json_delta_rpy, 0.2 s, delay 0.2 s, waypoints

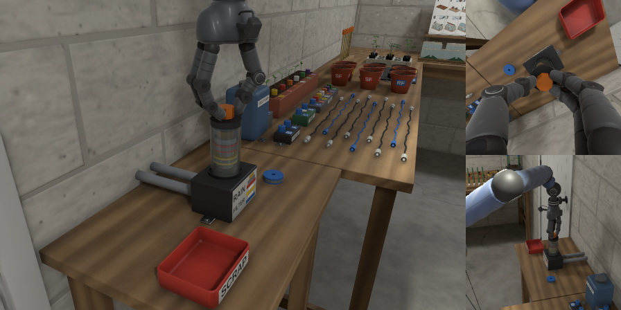R 697 51 212, 1 0 -100, 34 94 1, 22, tips 0 -23 176, 15 21 178, -15 22 178. Camera 272 492 398, 61 -67 -42, -73 -68 2

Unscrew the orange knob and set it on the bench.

{"arm": {"position": {"x": 1.8, "y": 0.1, "z": 0.9}, "rotation": {"roll": -0.4, "pitch": -0.3, "yaw": 45.3}, "grip": 0.05, "thumb": {"thumb_x": 0.0, "thumb_y": 9.7, "thumb_z": -3.1}, "index": {"index_x": 0.0, "index_y": -5.9, "index_z": -2.0}, "middle": {"middle_x": 0.0, "middle_y": -6.6, "middle_z": -1.9}}}
